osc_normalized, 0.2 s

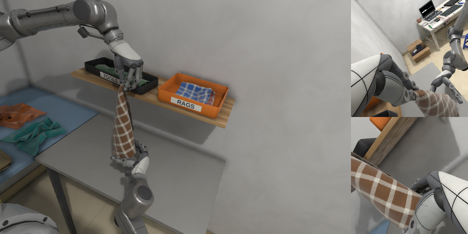R 532 -21 179, 31 94 -14, 95 -31 0, 91, tips 10 -3 134, 25 105 136, 7 104 135, -12 105 131. L 578 1 431, -5 0 -100, 1 100 0, 0, tips 17 -43 135, 27 -52 135, 8 -55 137, -12 -51 132. Base. Camera 62 -352 752, 78 25 -57, 38 -91 13

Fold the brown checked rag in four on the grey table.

[0.000, 0.000, 0.000, 0.000, 0.000, 0.000, -0.66, 0.003, 0.014, 0.000, 0.000, -0.019, 0.000, 0.000, -0.030, 0.000, 0.000, -0.029, 0.000, 0.000, 0.000, 0.000, 0.000, 0.000, 0.000, 1.00, 0.000, 0.000, 0.000, 0.000, 0.000, 0.000, 0.000, 0.000, 0.000, 0.000, 0.000, 0.000, 0.000, 0.000, 0.000]
